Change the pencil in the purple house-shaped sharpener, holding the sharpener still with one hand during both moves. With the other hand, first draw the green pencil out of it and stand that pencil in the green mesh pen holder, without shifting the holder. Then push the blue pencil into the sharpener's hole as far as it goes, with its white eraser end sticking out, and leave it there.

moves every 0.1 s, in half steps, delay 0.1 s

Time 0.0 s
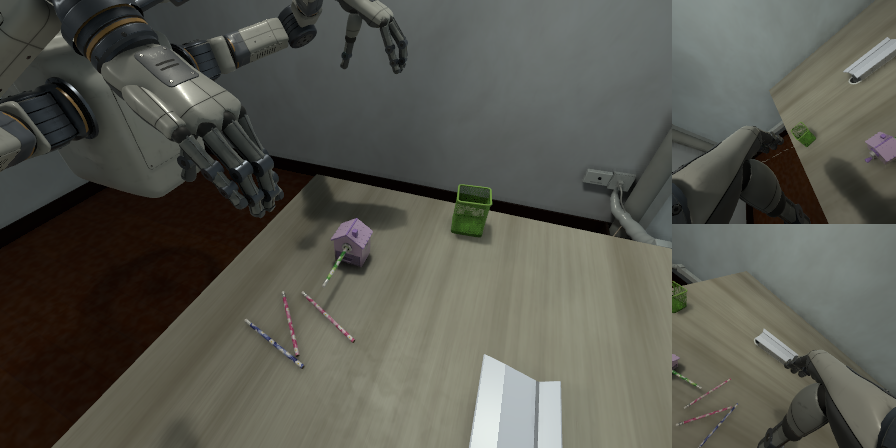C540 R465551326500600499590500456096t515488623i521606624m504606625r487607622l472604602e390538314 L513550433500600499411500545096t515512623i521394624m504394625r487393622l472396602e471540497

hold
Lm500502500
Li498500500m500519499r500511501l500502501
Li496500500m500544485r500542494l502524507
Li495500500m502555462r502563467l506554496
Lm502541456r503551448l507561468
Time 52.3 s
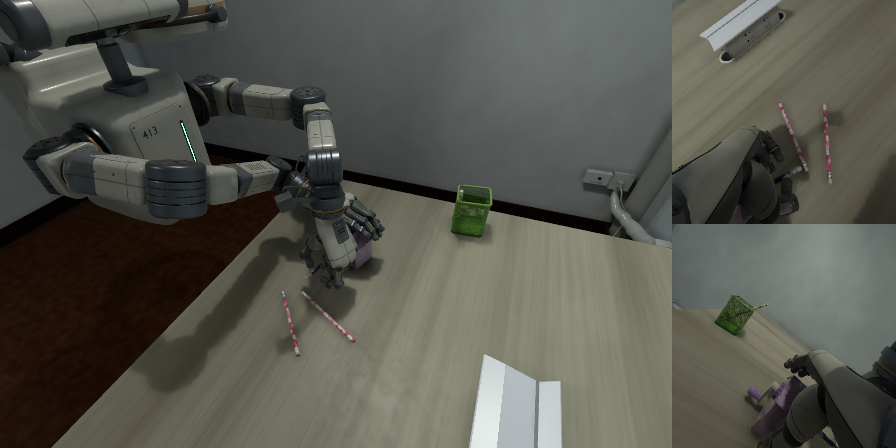C540 R502627388542588479580453462096t515488623i521605624m504606625r488606622l472604602e436567351 L479628360452587511436456563013t517473606i518433608m507456574r490460566l479461559e479573439

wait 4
L502496499
L512480497
L519462494
L521446494
L516434491
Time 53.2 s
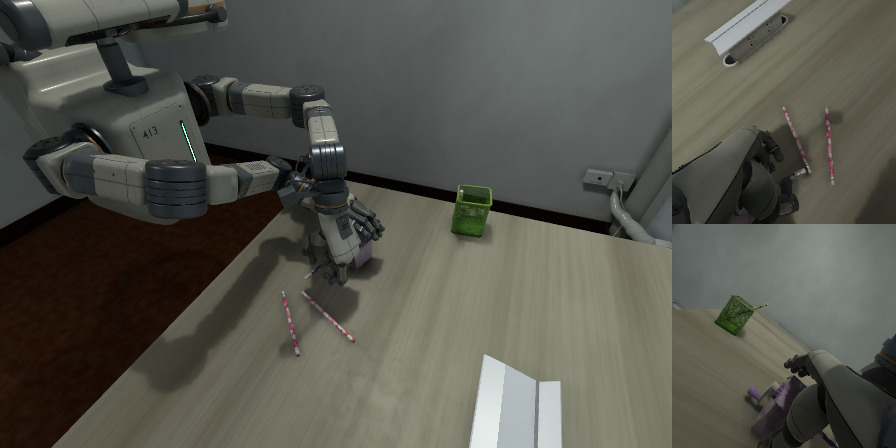C540 R502627388542588479580453462096t515488623i521605624m504606625r488606622l472604602e436567351 L481624359452587511436456563013t517473606i518433608m507456574r490460566l479461559e478571438

L504416488
L495402487
L498402496e488446486
L511414511e490450497
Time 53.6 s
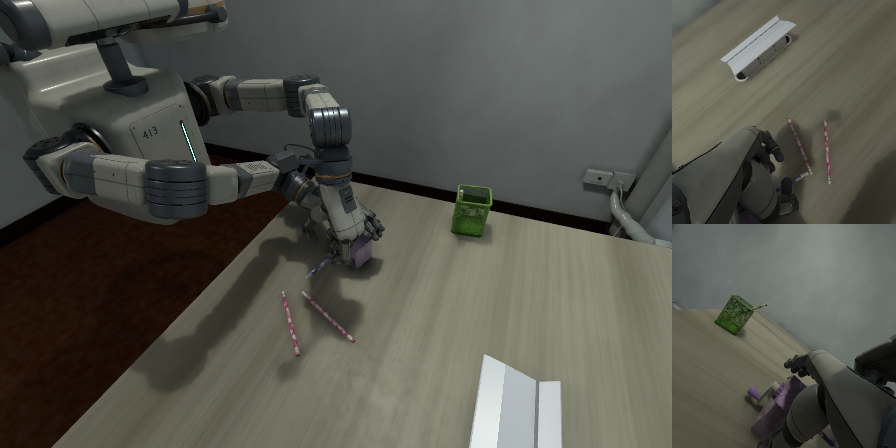C540 R502627388542588479580453462096t515488623i521605624m504606625r488606622l472604602e436567351 L483606357452587511436456563013t517473606i518433608m507456574r490460566l479461559e476563434

L528428532
R498496501 L543444552
R490478506 L557456570
R479456511 L562464578
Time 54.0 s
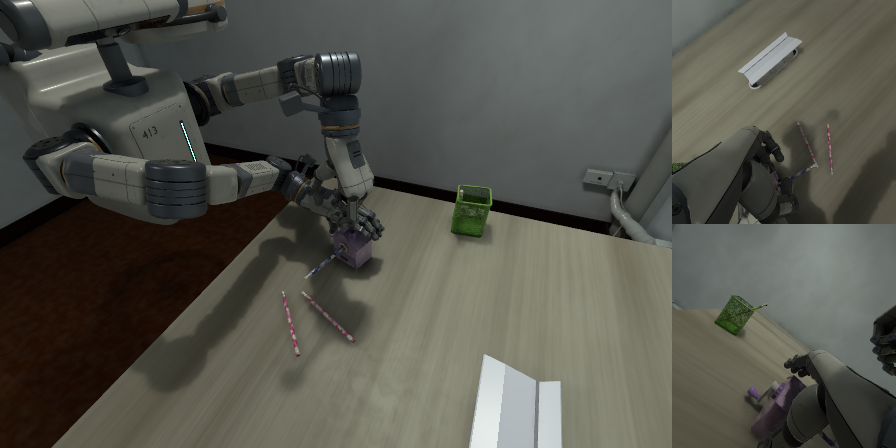C540 R502626388542588479580453462096t515488623i521605624m504606625r488606622l472604602e436567351 L488590363452587511436456563013t517473606i518433608m507456574r490460566l479461559e476554437

R469438515 L566466583
R466430516 L566466581501500502500
R464426517 L562468578
R466428516 L559470575
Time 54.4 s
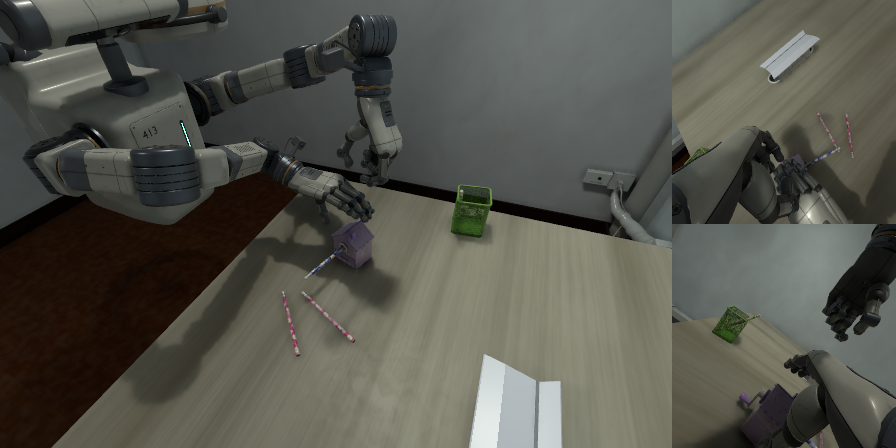C540 R496614391542588479580453462096t515488623i521605624m504606625r488606622l472604602e435560350 L503582381451587511436456563013t517473606i518433608m507456574r490460566l479461559e478552446

R473444513 L545476557
R480458510 L530484537
R490478506 L516494517
hold
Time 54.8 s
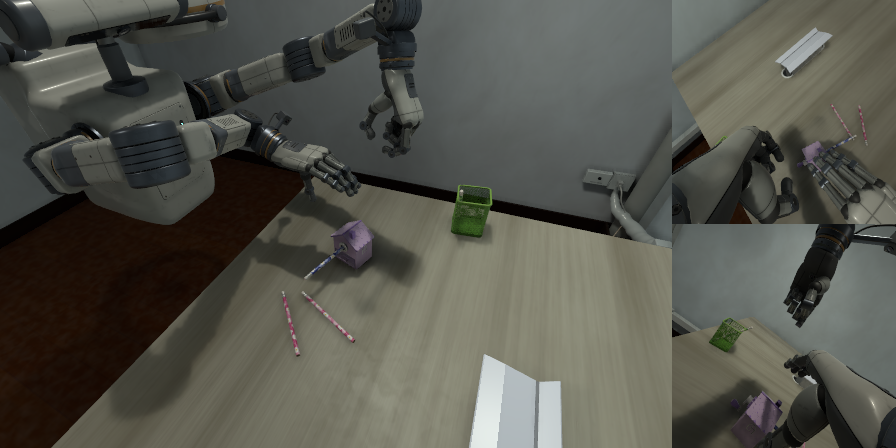C540 R490601394542588479580453462096t515488623i521605624m504606625r488606622l472604602e433552350 L513576393451587511436456563013t517473606i518433608m507456574r490460566l479461559e478549448

hold
hold
hold
hold
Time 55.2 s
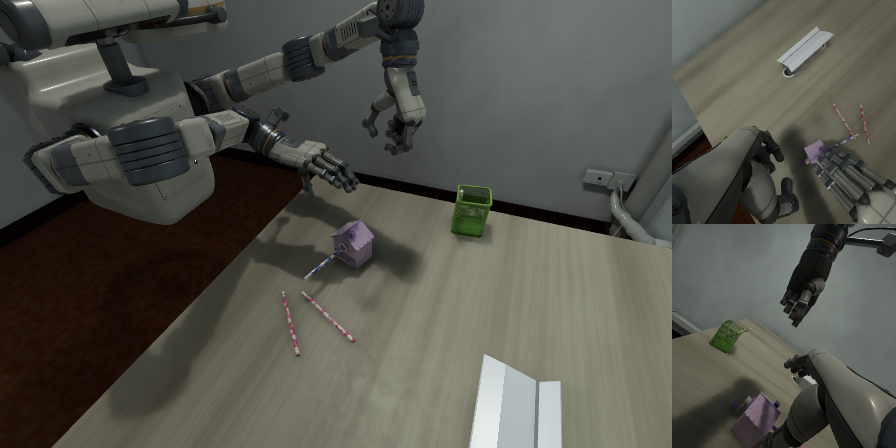C540 R490600394542588479580453462096t515488623i521605624m504606625r488606622l472604602e433552350 L514576394451587511436456563013t517473606i518433608m507456574r490460566l479461559e478549448

hold
hold
hold
hold
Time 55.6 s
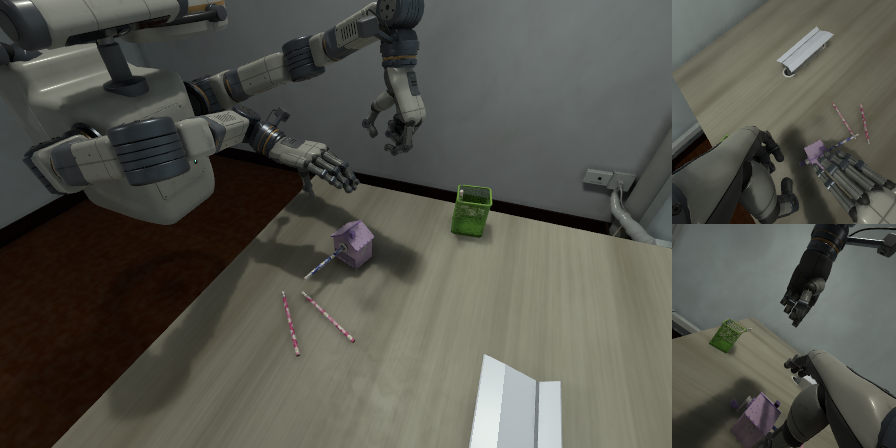C540 R490600394542588479580453462096t515488623i521605624m504606625r488606622l472604602e433552350 L514576394451587511436456563013t517473606i518433608m507456574r490460566l479461559e478549448

hold
hold
hold
hold
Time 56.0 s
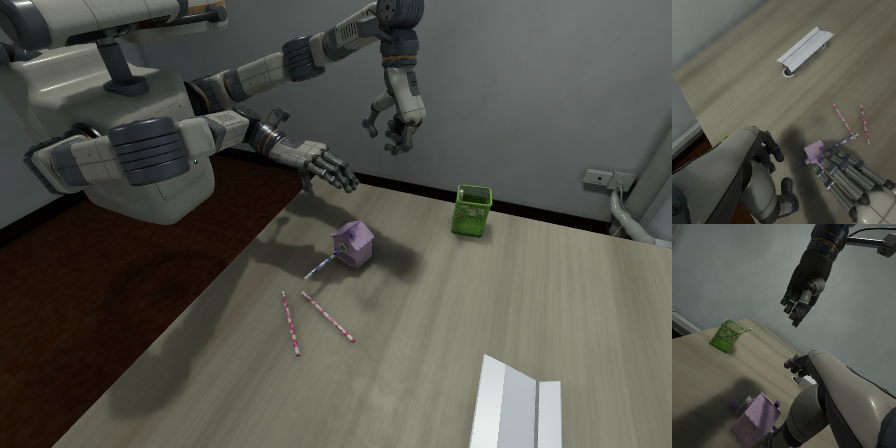C540 R490600394542588479580453462096t515488623i521605624m504606625r488606622l472604602e433552350 L514576394451587511436456563013t517473606i518433608m507456574r490460566l479461559e478549448

done
